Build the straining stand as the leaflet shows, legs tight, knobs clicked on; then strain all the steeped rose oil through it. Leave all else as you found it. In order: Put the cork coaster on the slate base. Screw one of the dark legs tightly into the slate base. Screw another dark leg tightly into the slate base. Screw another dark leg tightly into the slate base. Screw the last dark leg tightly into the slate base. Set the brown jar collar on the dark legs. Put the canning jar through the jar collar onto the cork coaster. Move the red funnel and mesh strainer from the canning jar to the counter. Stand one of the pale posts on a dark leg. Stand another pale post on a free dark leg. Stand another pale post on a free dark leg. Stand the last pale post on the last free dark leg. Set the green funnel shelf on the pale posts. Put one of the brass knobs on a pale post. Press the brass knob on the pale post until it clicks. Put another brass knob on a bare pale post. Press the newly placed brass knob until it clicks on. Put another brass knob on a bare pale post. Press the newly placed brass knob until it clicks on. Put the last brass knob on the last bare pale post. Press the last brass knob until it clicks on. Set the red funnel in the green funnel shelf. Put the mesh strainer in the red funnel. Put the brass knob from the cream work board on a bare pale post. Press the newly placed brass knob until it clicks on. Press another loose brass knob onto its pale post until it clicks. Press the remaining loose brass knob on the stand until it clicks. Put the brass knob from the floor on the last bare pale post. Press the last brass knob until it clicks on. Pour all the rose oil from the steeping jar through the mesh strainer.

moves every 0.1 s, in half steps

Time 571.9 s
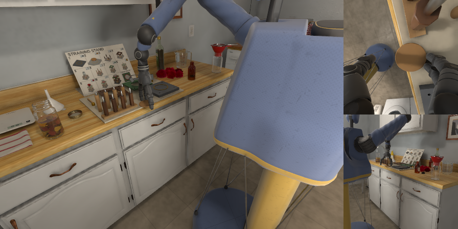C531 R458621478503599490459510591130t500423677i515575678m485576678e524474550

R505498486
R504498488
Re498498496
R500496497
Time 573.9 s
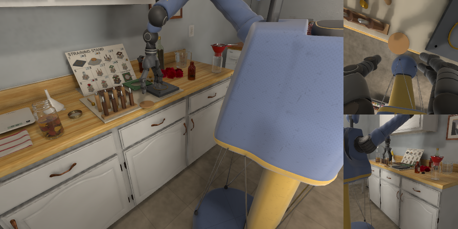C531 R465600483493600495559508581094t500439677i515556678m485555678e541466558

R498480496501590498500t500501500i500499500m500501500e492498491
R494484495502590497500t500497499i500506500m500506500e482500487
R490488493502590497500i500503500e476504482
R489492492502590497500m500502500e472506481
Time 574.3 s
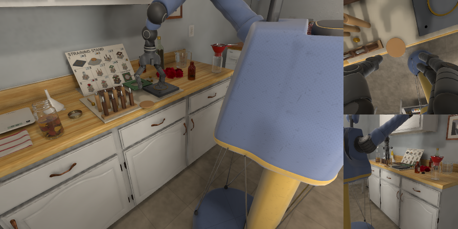C531 R463597483493600501596506528091t500442676i515556678m485555678e538465555

R489494492502590497500e469510482
R486496492502590497500e466514485
R486500489502590497500e465520486
R486504489501590496500e464524491
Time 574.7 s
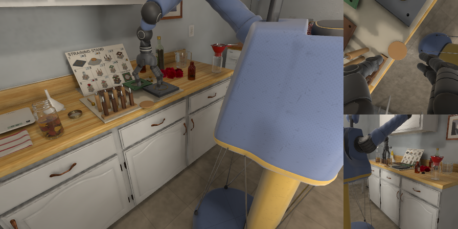C531 R461597482498600506593504465091t500442676i515556678m485556678e532468552

R489506492501590496500e468528496
R489508492500590497500e470532503
R492514491500590497500e473540510
R492516491498590496500e475544516
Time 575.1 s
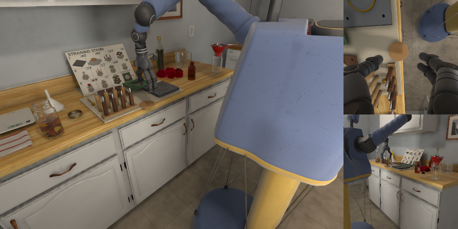C531 R458599480504600505552502415091t500442676i515556678m485556678e526474552

R495524494498590496500e478550523
R496528492497590498500e483556530
R500536493497588498500e486560535
R505540494497582498500
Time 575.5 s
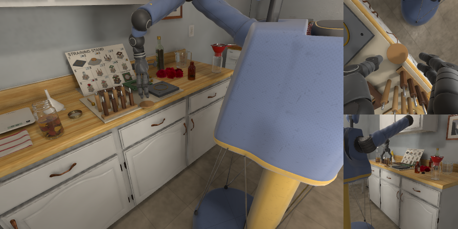C531 R457605479508600499490499400091t500442676i515556678m485556678e522484557

R506542495498576499500
R508542493498564499500
R509540494497552500500
R509534494497538500500e502538524
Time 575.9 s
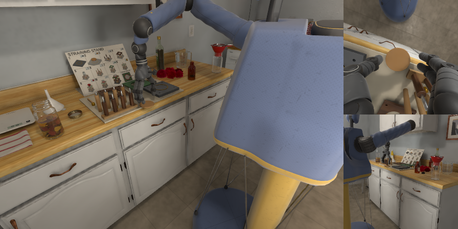C531 R459614478507600494446498416091t500442676i515556678m485556678e521496564

R508524496498528499500
R504510495500514500500
hold
hold
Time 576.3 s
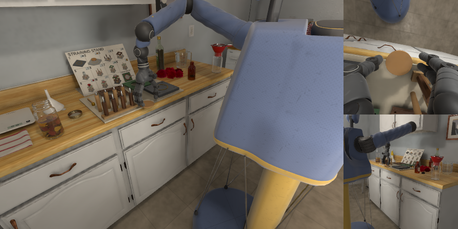C531 R460618478506600492435498424091t500442676i515556678m485556678e521499566

R501498498
hold
hold
hold
R501500498
